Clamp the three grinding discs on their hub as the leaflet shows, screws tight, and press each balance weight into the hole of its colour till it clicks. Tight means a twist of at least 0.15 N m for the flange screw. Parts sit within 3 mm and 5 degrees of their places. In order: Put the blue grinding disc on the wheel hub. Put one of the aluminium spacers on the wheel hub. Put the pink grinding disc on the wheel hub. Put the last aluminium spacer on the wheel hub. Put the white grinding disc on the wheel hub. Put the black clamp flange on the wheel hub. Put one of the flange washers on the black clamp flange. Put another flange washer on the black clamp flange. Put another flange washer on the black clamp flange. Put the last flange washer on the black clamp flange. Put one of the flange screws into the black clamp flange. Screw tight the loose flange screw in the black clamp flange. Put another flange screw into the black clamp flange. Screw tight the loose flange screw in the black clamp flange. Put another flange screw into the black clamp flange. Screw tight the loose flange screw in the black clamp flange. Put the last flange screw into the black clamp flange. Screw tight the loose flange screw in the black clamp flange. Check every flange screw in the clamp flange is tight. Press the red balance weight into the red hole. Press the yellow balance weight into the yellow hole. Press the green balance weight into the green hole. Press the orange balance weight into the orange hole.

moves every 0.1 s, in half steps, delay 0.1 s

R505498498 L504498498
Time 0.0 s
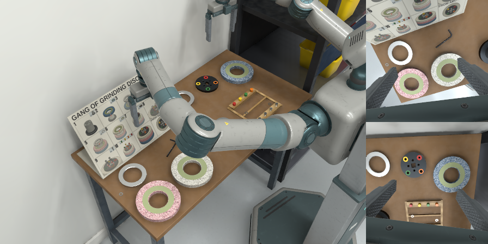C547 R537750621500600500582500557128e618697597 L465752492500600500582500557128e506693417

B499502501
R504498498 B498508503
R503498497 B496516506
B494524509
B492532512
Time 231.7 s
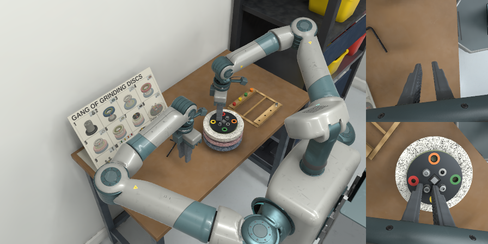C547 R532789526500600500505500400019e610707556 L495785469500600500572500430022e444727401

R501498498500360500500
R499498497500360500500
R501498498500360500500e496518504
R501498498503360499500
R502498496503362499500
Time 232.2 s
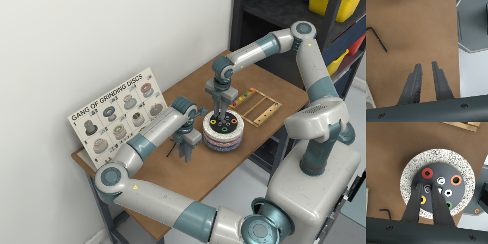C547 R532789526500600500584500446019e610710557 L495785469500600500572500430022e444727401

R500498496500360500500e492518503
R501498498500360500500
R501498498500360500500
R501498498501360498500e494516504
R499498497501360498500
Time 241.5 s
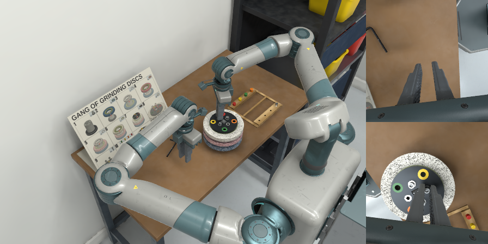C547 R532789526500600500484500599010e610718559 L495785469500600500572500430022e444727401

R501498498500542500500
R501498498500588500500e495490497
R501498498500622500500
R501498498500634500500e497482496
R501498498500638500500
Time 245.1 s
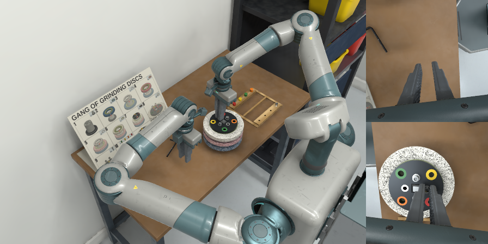C547 R532789526500600500436500577015e609695552 L495785468500600500572500430022e444727401

hold
R501498498502488501500
R499498497502448501500
R499498497500404500500e498518508
R501498498500374500500
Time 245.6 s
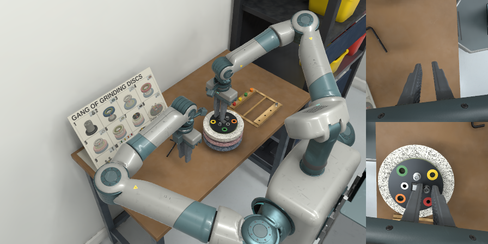C547 R532789526500600500424500565019e609696552 L495785468500600500572500430022e444727401

R501500498500364500500
R501498498500362500500e500526509
R502498496500360500500
R501498498502360501500
R501498498502360501500e496524507
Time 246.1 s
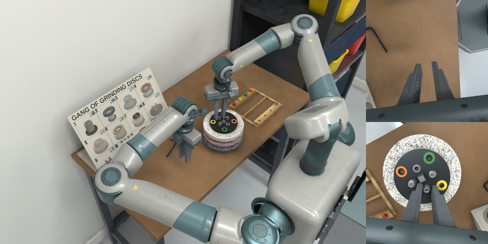C547 R532789526500600500405500469019e610701554 L495785469500600500572500430022e444727401

R501500498500360500500
R499498497500360500500e497516505
R501498498500360500500
R501498498502360501500
R502498496500360500500e497520505
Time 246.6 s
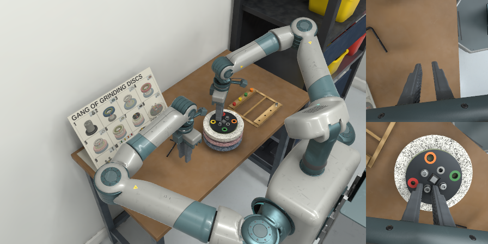C547 R532789526500600500480500402019e610706556 L495785469500600500572500430022e444727401

R502498496501360498500
R501498498501360498500
R499498497500360500500e496518504
R499498497500360500500
R501498498500360500500
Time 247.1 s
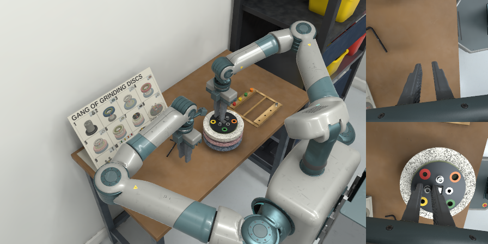C547 R532789526500600500582500443019e610710557 L495785469500600500572500430022e444727401

R502498496500360500500e494520504
R501498498500360500500
R501498498500360500500e495512502
R499498497500362500500
R500498496502362501500
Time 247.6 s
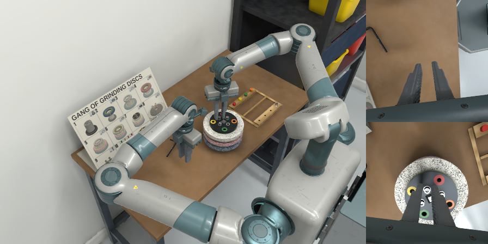C547 R532789526500600500590500543019e610714558 L495785469500600500572500430022e444727401

R502498496502360501500e495514502
R502498496503360499500
R501498498501360498500
R499498497501364498500e494516504
R501498498500398500500
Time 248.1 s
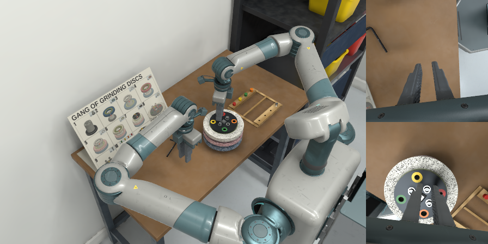C547 R532789526500600500518500598019e610716558 L495785469500600500572500430022e444727401

R501498498500444500500
hold
hold
hold
R501498498502500501481
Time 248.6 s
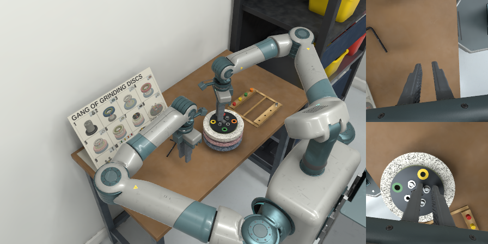C547 R532789526500600500483500599019e610718559 L495785469500600500572500430022e444727401

hold
R501498498
R501498498500500500500
R501498498500502500500
R501498498500538500500
R501498498500584500500e496490498
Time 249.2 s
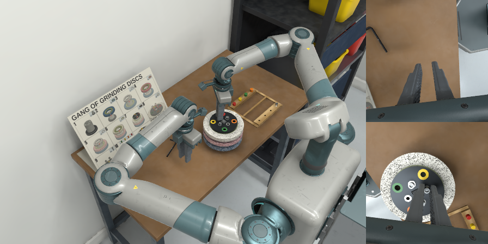C547 R532789526500600500485500599012e610718559 L495785468500600500572500430022e444727401

R501498498500620500500
R501498498500634500500e497482496
R501498498500638500500
R501498498500640500500
R499498497499640502500e497486496
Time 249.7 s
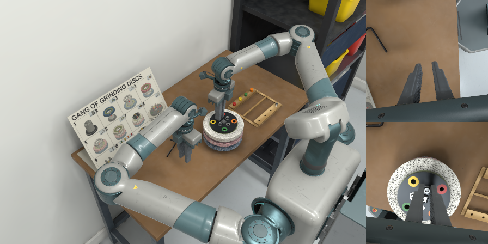C547 R532790526500600501568500573012e610715558 L495785468500600500572500430022e444727401

R499498497499640502500
R499498497499640502500
R499498497499640502500e497488496
R499498497499640502500
R499498497501640503500
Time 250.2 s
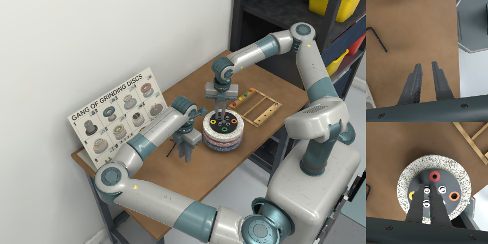C547 R532790526500600500594500467012e610711557 L495785469500600500572500430022e444727401

R499498497502640501500e496484496
R497498496502638501500
R497498496502638501500
R497498496501640503500e494484495
R496498498501640503500
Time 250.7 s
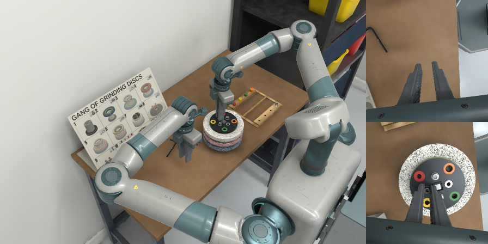C547 R532790526501600500528500404012e610709557 L495785469500600500572500430022e444727401

R496498498501640503500e496478494
R498498499501640503500
R498498499502640501500
R498498499502640501500e495480493
R498498499502640501500
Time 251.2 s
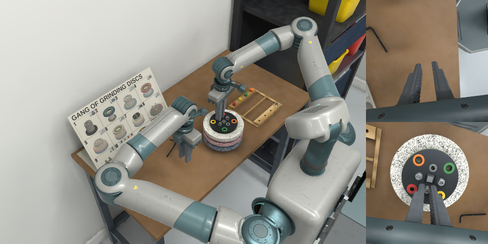C547 R532790526500600500423500436012e610704555 L495785468500600500572500430022e444727401

R498498499502640501500
R498498499502640501500e491476491
R498498499502640501500
R498498499502640501500
R500498500502640501500e492474489
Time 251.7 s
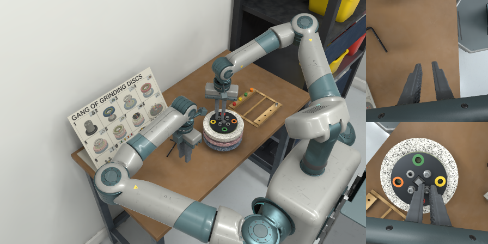C547 R532790526500600500406500535012e609699553 L495785468500600500572500430022e444727401

R500498500500614500500
R500498500500570500500
hold
hold
hold
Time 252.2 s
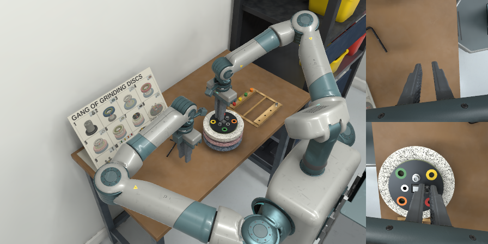C547 R532790526500600500436500577012e609696552 L495785468500600500572500430022e444727401

hold
R500498500502500501510
R500498500502500501508
hold
R502498496500498500500
R502498496500472500500
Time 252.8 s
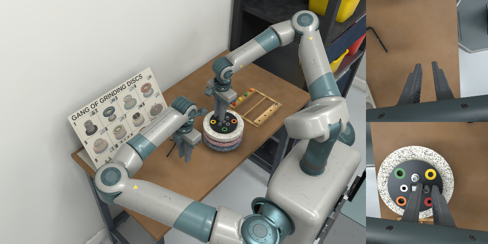C547 R532790526500600500437499577020e609696552 L495785469500600500572500430022e444727401

R502498496500428500500
R501498498501388498500e496522507
R501500498501366498500
R499498497500358500500e498522508
R499498497500356500500
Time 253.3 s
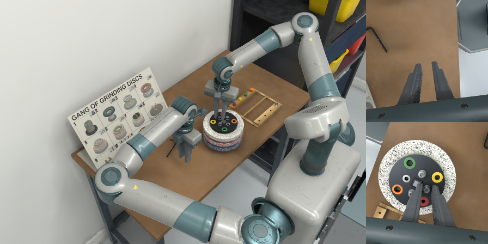C547 R532790526500600500405500532020e609699553 L495785469500600500572500430022e444727401

R501496498500356500500
R501498498500356500500e498524508
R502500496500356500500
R500498496502356501500
R502500496502358501500e499522506
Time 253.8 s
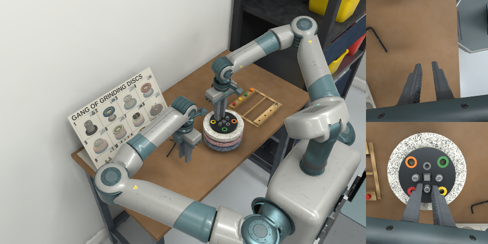C547 R532790526500600500427500431020e610704555 L495785469500600500572500430022e444727401

R501498498500358500500
R501498498500358500500
R501498498500356500500e497520505
R501498498500356500500
R499498497501356498500
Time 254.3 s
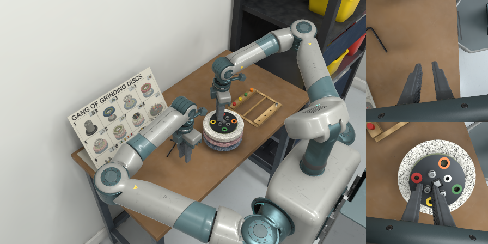C547 R532790526500600500536500407020e610709557 L495785469500600500572500430022e444727401

R499498497501356498500e494514504
R501498498500356500500
R501498498500382500500
R502498496500430500500
hold
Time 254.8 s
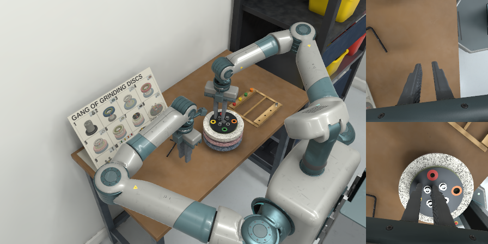C547 R532790526500600500598500481020e610713558 L495785469500600500572500430022e444727401

R500498496500492500500
R499498497
hold
R501498498
R501498498500500500480
hold
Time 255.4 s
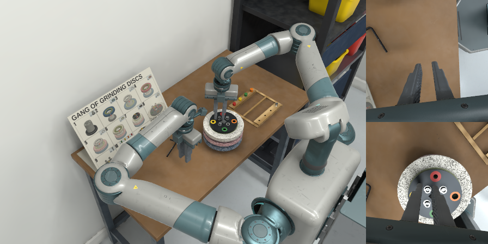C547 R532790526500600500599500488020e610713558 L495785469500600500572500430022e444727401

hold
hold
R499498497502508501500
R499498497502548501500e495492497
R499498497502594501500
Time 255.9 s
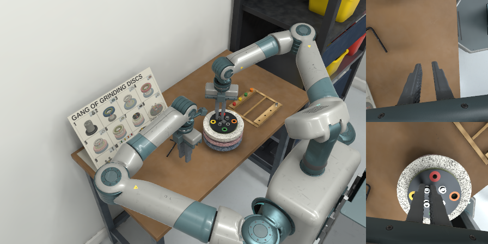C547 R532790526500600500599500487010e610713558 L495785469500600500572500430022e444727401

R499498497500628500500e496484496
R499498497500640500500
R499498497500642500500
R499498497502642501500e496482496
R499498497502644501500
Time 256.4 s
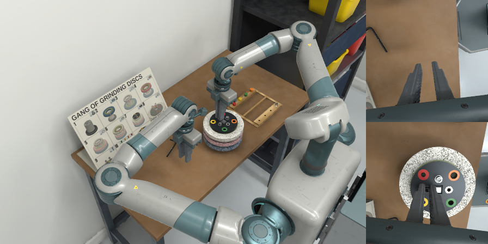C547 R532790526500600500545500411010e610709557 L495785469500600500572500430022e444727401

R498498499502640501500e498476495
R498498499501618503500
R498498499501590503500
R498498499502572501500
R498498499500566500500
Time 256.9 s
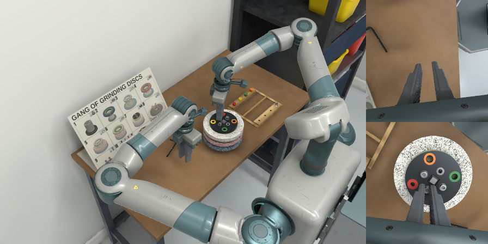C547 R532790526500600500463500407010e610706556 L495785468500600500572500430022e444727401

R498498499500564500500
R498498499502564501500e496488496
R498498499502564501500
R498498499502562501500
R498498499502550501500
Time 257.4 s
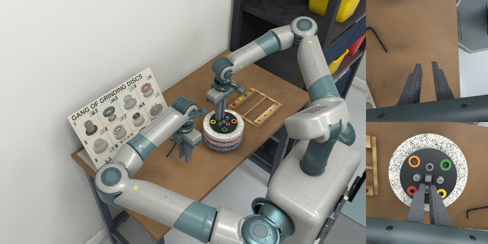C547 R532790526500600500424500435010e610704555 L495785468500600500572500430022e444727401

R501498498500498500500
hold
hold
hold
hold
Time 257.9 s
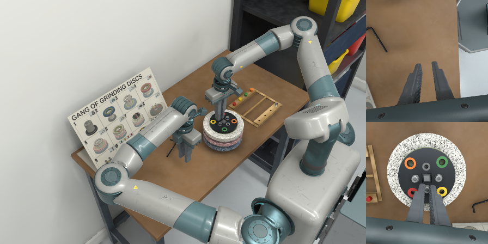C547 R532790526500600500418500442010e610704555 L494785469500600500572500430022e444727401

R501498498500498500512
hold
hold
hold
R500498496
R500492496
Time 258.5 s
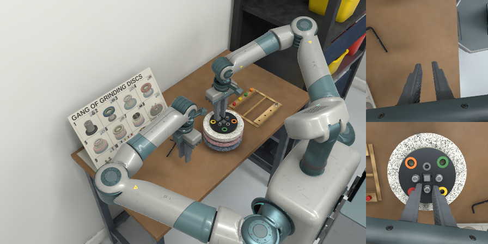C547 R532790526500600500419500441022e610704555 L495785469500600500572500430022e444727401

R500484496
R501480498
R501480498
R501484498
hold
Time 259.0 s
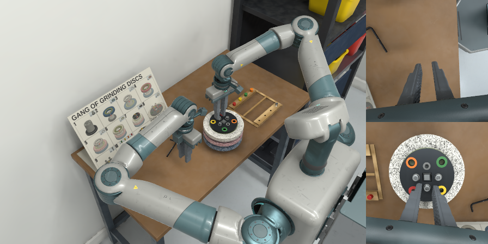C547 R532787526500600500419500441022e610703555 L495785469500600500572500430022e444727401

hold
hold
R517482506500486500504
R536464518500470500500
R564446533502450501500e576496500
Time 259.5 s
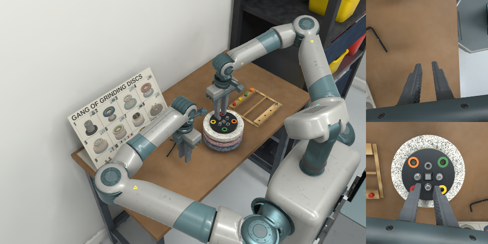C547 R533785527500600500422500438026e611703555 L494785469500600500572500430022e444727401

R587438546500436500500e599502499
R603440554500426500500
R609448560501422498500
R612464561501420498500
R616478563501422498500
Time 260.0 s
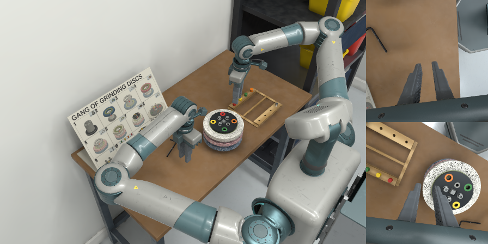C547 R553773538499600500462500408026e634705555 L495785469500600500572500430022e444727401

R616498563501422498500e614554484
R616514563501422498500
R612534561501418498500
R607552559501418498500
R598572554501418498500
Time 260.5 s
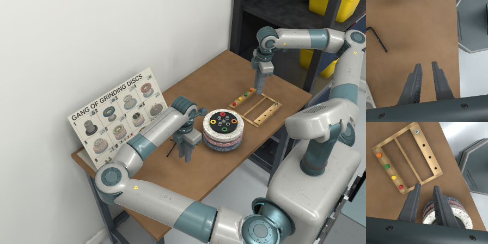C547 R577775553499600500521500402026e660718552 L495785469500600500572500430022e444727401

R589586550502420496500
R581596543501420498500
R576600541503422499500
R572598539503426499500
R567592536503432499500
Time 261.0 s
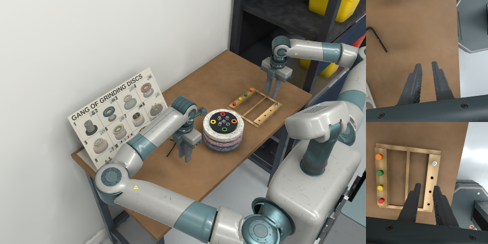C547 R595795564500600500572500431026e677733545 L495785469500600500572500430022e444727401

R554574527501446498500
R537552519500462500500
R521526508502478501500
R510510503
hold
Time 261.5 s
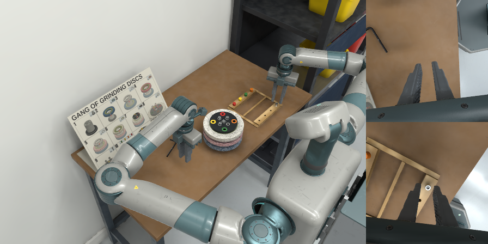C547 R604809570500600500591500458026e684738540 L495785469500600500572500430022e444727401

hold
hold
R501506494
R502514492
R502520492
R500518496
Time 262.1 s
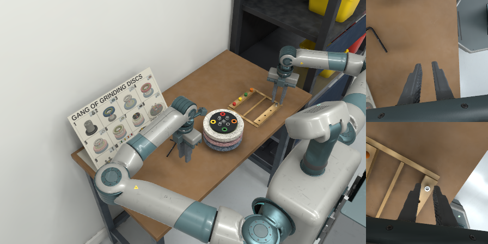C547 R605810569500600500591501459026e685739539 L495785469500600500572500430022e444727401

R499510497500500500500
hold
hold
R501498498500500500474
hold
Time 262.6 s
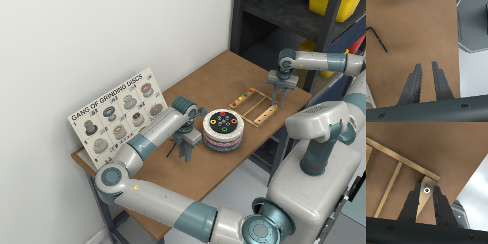C547 R605813569500600500591500459026e685739540 L495785469500600500572500430022e444727401

hold
hold
hold
hold
R500486496
